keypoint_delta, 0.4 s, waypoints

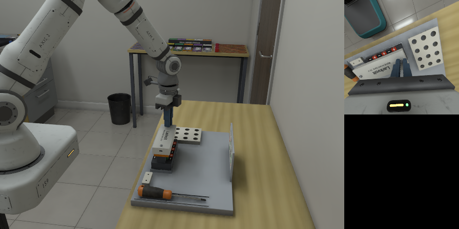R -12 508 1015, -1 100 -1, 44 1 90, 7. Base. Camera 1440, 0 42 91, 100 0 0

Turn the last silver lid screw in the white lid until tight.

R500500500499501506501500494
